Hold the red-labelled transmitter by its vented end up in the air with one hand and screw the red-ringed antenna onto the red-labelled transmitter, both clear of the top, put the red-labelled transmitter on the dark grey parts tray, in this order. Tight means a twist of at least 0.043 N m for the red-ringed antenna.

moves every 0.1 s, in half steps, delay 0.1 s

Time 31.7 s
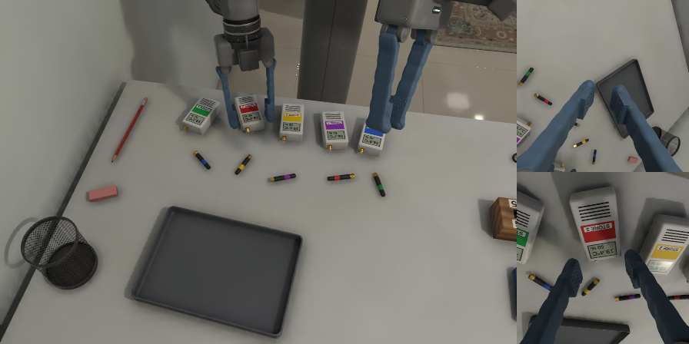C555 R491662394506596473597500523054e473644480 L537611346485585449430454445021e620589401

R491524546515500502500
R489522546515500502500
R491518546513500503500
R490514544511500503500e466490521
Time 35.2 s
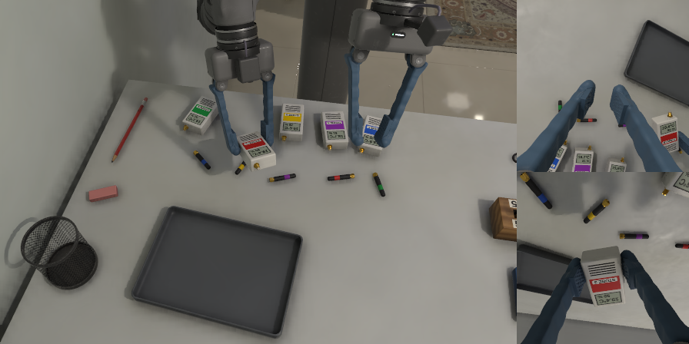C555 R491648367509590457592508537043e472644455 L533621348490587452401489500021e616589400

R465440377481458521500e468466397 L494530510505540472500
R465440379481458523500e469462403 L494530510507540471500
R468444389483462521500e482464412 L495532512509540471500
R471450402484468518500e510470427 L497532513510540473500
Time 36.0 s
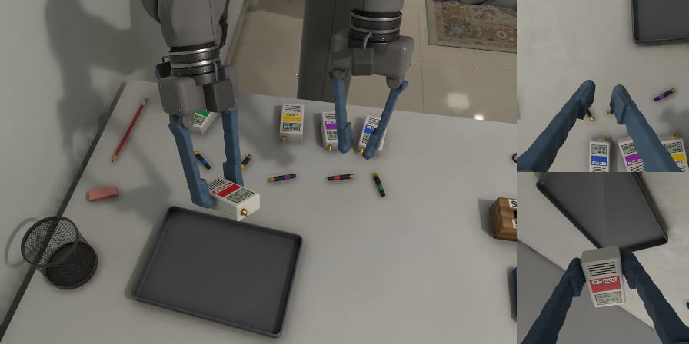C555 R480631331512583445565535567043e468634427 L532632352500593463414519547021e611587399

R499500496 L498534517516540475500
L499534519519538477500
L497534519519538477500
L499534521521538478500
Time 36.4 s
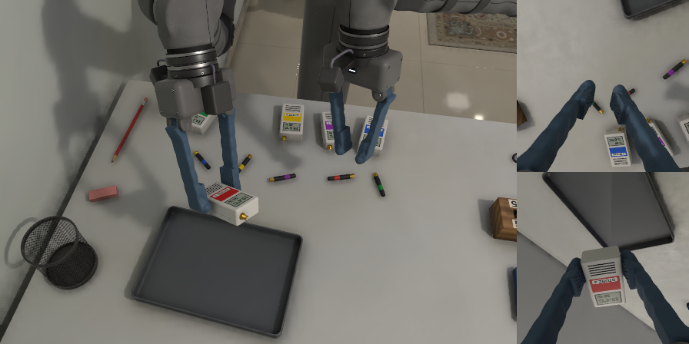C555 R480630329512582444563537568043e470634426 L532637354505595470428525565021e606587398

L501536520524540480500
L499536521524540482500e468510504
L500534523526538481500e466512504
R500498500 L500534523527538483500
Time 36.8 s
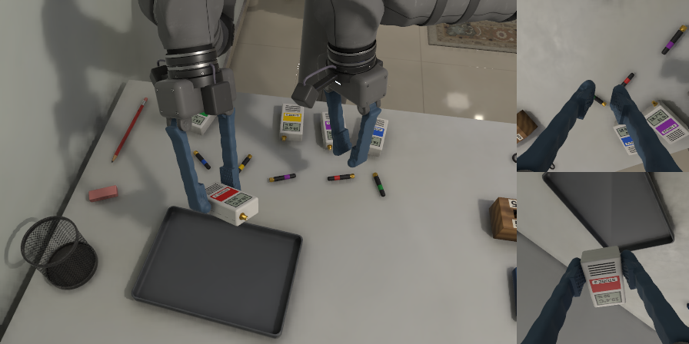C555 R480630329511582444563537568043e470634426 L531644358513597481450523583021e602587398

L500534525527536483500
L502536522529536484500
L502538522528534487500
R500500500 L501542520526532487500
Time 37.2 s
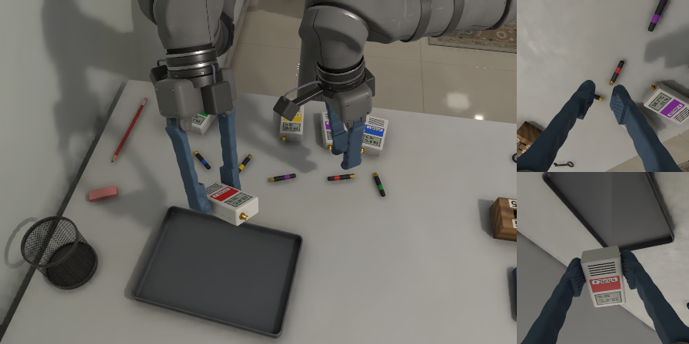C555 R480630329512582444563537568043e470634426 L531649361518598491468515594021e596589399

L501546518520524491500
L500546515515518492500
L500538508509510496500
L501530504
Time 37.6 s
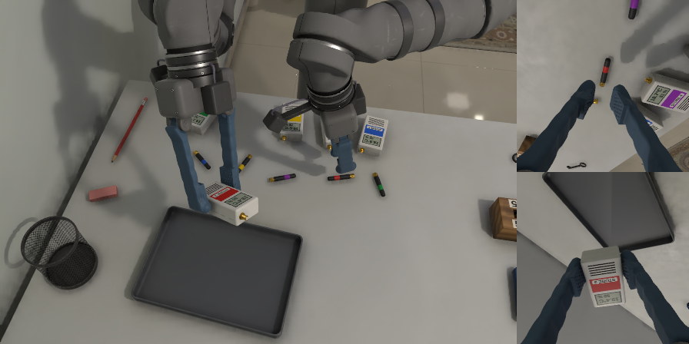C555 R480630329512582444563537568043e470634426 L532656365525597502486502599021e590592401

L500518500
hold
hold
hold
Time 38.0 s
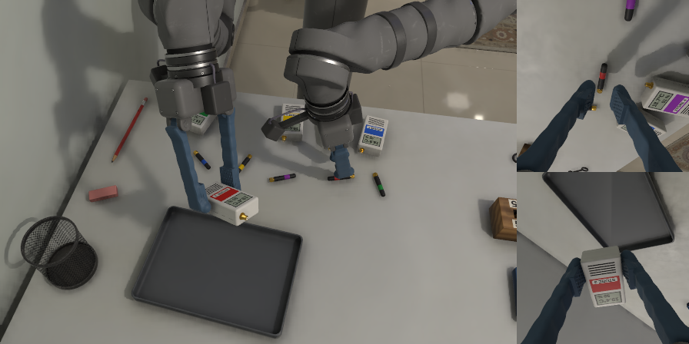C555 R480630329512582444563537568043e470634426 L532660365526597504488500599021e588594402

L501518498
L505536497
L503546497
L501546498
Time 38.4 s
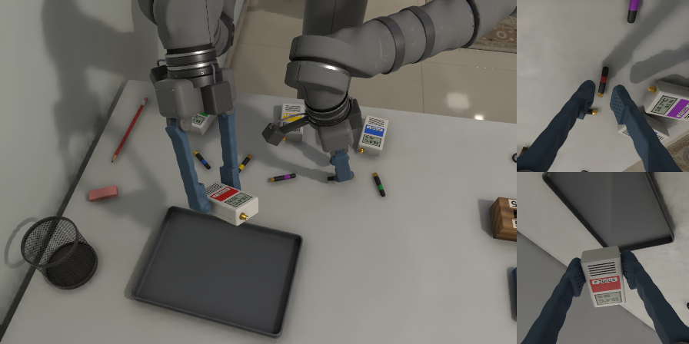C555 R480630329512582444563537568043e470634426 L532663365526597504488500599021e588595403

L500540498498500500500
L500534500
L500522500
L500518500500500502490
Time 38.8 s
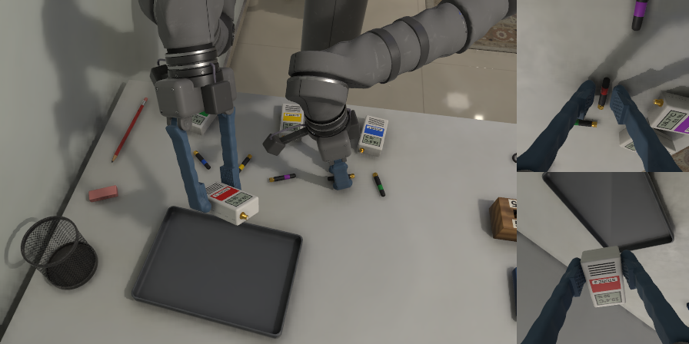C555 R480630329512582444563537568043e470634426 L532668364526597503488500599020e587598405

L500518500500500500490
L500518500500500500490
hold
hold
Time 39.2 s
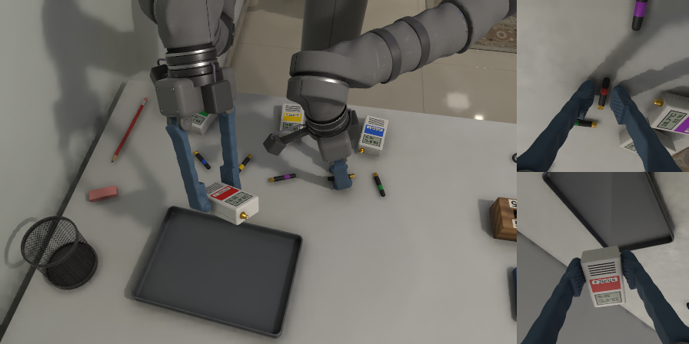C555 R480630329512582444563537568043e470634426 L532668364525597503488500599020e587598405

L502518501500500500493
L502518501500498500494
L502516501500498500494
L502516501
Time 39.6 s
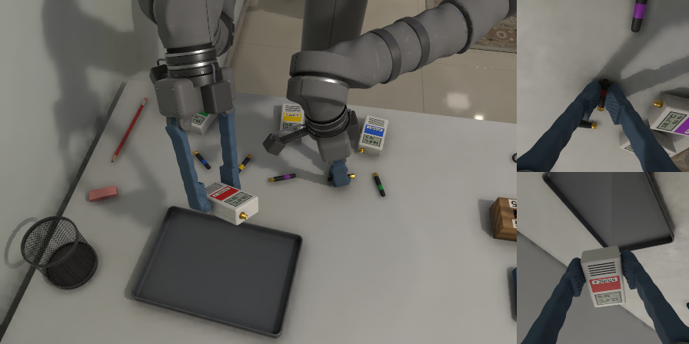C555 R480630329512582444563537568043e470634426 L532669364525597503488500599007e587598405

hold
hold
hold
hold
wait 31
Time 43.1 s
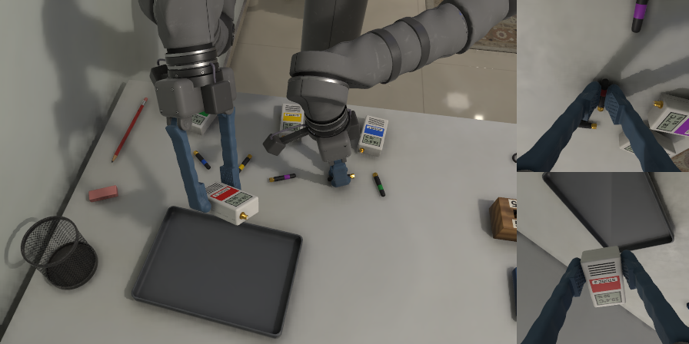C555 R480630329512582444563537568043e470634426 L532669364525597503488500599007e587598405

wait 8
L502506501
L502496501
L502476501
L502456501
L501438498496494501500
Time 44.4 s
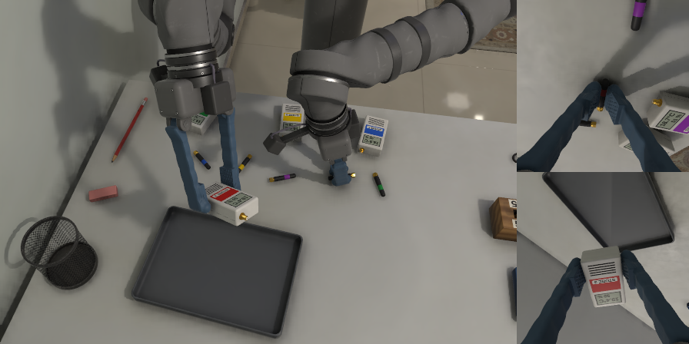C555 R480630329512582444563537568043e470634426 L532667364525597503488500599007e587598405

L503434495494488500500
L504444491488480501500
L503456489484472502500
L505468486481464505500
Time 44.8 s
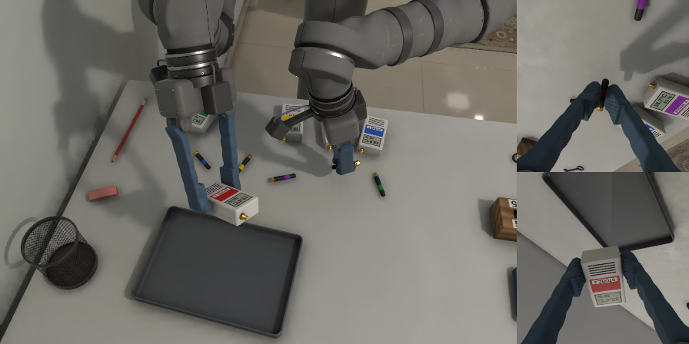C555 R480630329512582444563537568043e470634426 L532657364524597500481505598007e590593402

L506476484479460505500
L506480482477458508500
L506482482475456508500
L508484482475456508500
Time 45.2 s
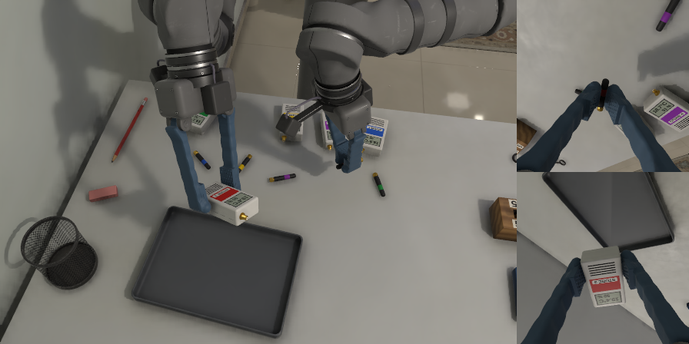C555 R480630329512582444563537568043e470634426 L533653361522597493459515590007e594591400

L506484484476456510500
L506484484476458510500
L506482484474458513500
L506482482474458513500e525502502
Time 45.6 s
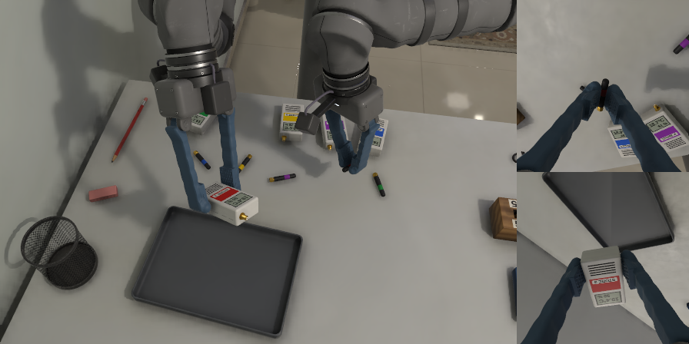C555 R480630329512582444563537568043e470634426 L534651358519597485438524574007e599589399

L506482482475458515500
L506482484475458517500
L506482484475460517500
L508482483475460517500
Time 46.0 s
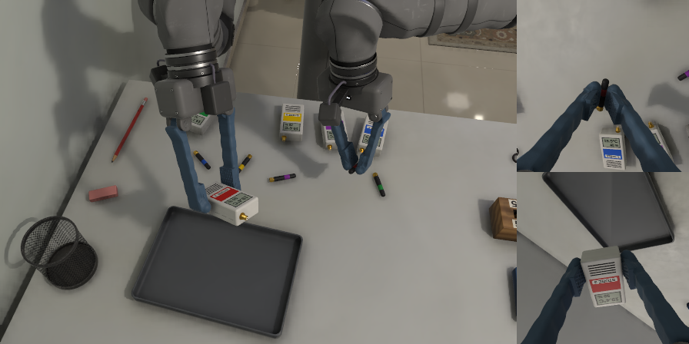C555 R480630329512582444563537568043e470634426 L535648355516596475420527554007e603590399

L506484484476460518500
L506482484476460520500
L506482484476460520500
L506482484475462523500
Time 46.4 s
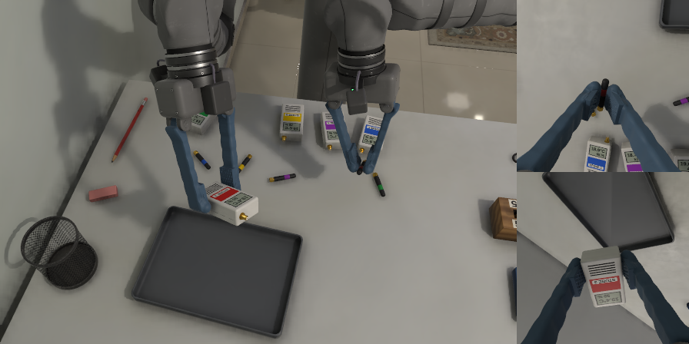C555 R480630329512582444563537568043e470634426 L536645353512593465408524530007e608590400

L506482484475462523500
L508484483475464525500
L506482484476464527500
L506482484476464529500
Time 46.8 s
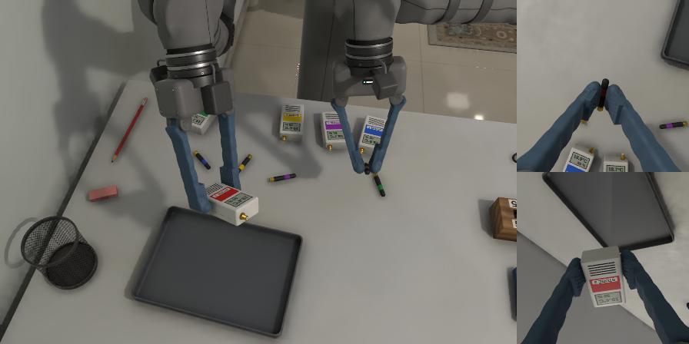C555 R480630329512582444563537568043e470634426 L537642350509589455401513507007e612591401

L506480484476466529500e523526517
L506482484477466531500
L506484484477468531500
L506482484477468533500
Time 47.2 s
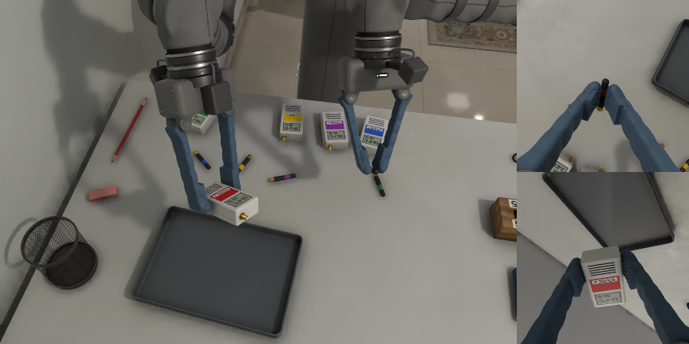C555 R480630329512582444563537568043e470634426 L538639348505584446401499489007e616595403

L507482486477470533500
L507480486478470534500
L507482486478472536500
L507482486479472538500
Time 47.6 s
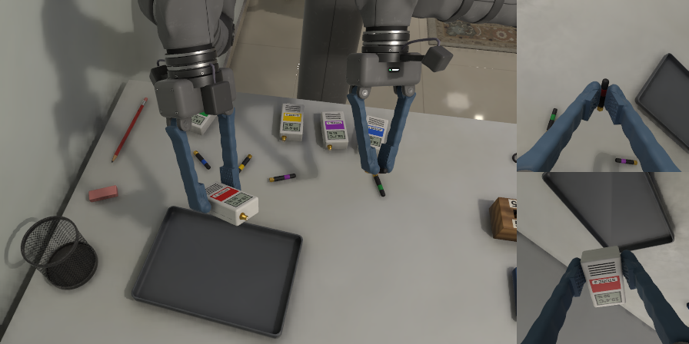C555 R480630329512582444563537568043e470634426 L539636345500576435407476472007e619599406

L507482486479474538500
R507498502499496502500 L507480486479476538500
R516498504497492505500 L507482486479478540500
R529496509492484510500 L507480486480478542500
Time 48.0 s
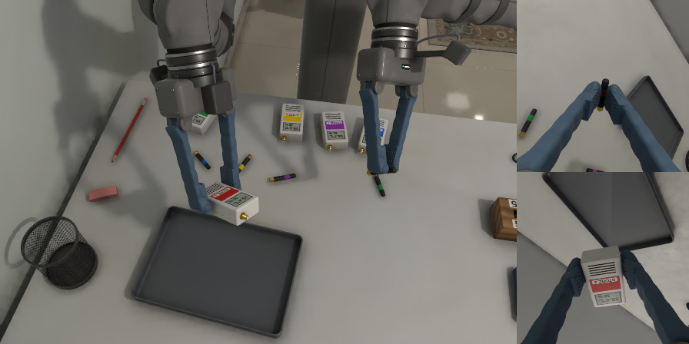C555 R480630329512582444562538568043e470634426 L541633343494568427420453463007e623604410

R543494514489478515500 L507482486480480542500
R559492520486472520500 L505480486480482544500
R567488522484468525500e502512524 L505482488482484544500
R574488525482464525500e501512527 L507480488483484546500
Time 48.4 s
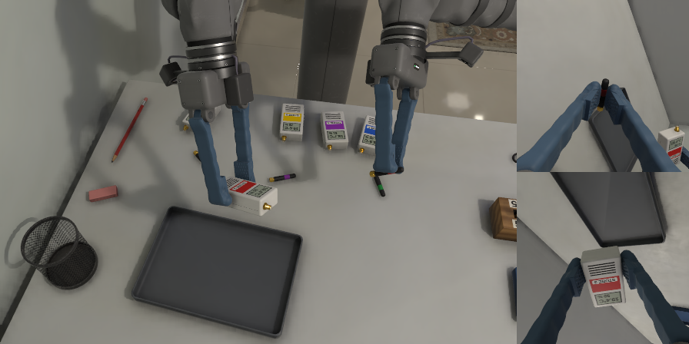C555 R487629331512580441550547573043e471635428 L541630341488557419439431461007e628608415

R576488524482462527500 L506480490483486546500
R577488526482462527500 L507480488483488548500
R577490526482464527500 L505482488483490548500
R570490524482466527500 L505482488483492548500
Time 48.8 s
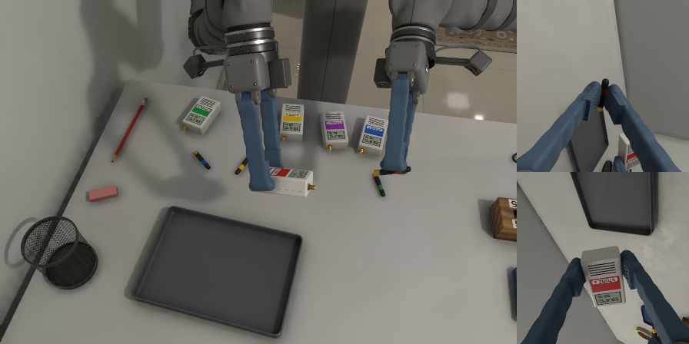C555 R499627335512575435526561575043e471637432 L542627339481545413462415464007e632612420

R561492522485470522500e499506513 L504480491485492547500e525520535
R547492515488478517500e494502508 L500482492487494545500
R534496512493484512500e495502503 L494484493489496540500
Re499500502 L484490496491498529500
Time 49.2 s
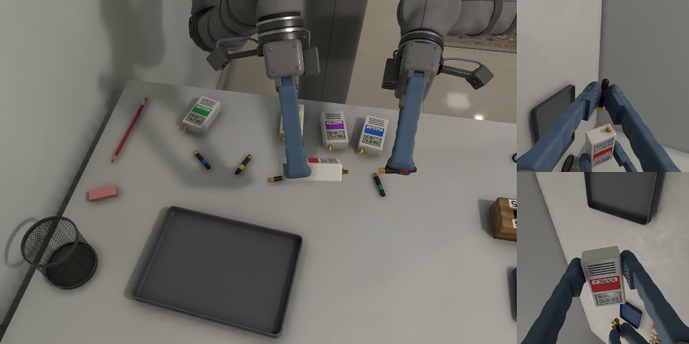C555 R509625339513571431506569572043e472638435 L543624337475533409487406470007e636616426

R509498504 L478492495493500520500
R502498501498498500500 L475496498495500512500
L479498499498500507500
R500500500 L485500500
